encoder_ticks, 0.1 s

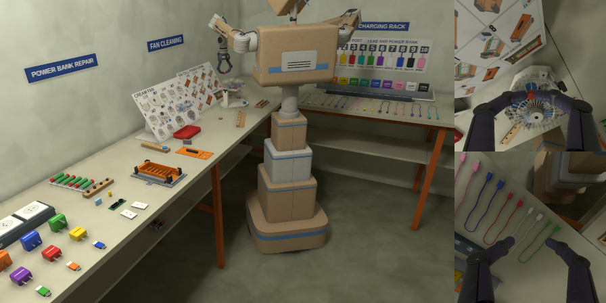R joints 113 43 -116 128 -73 7 83, 310 -279 1047, 0 0 -100, 1 100 0, 52, tips 0 -35 146, 0 34 147. L joints 112 25 -132 69 -66 30 -114, 487 333 1059, 0 -1 -100, 40 -92 1, 10, tips 0 15 130, 0 -12 131. Torso joints 617. Base. Camera -1759 582 1587, 89 -10 -46, -13 -99 -4
3337,2537,733,3509,1223,2130,2996,52,0,-35,146,0,34,147,3318,2338,551,2830,1299,2384,752,10,0,15,130,0,-12,131,617,0,0,2048

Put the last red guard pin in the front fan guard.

3337,2537,733,3510,1223,2129,2997,52,0,-34,146,0,34,147,3255,2297,581,2754,1309,2372,603,0,0,12,130,0,-8,129,618,0,0,2048
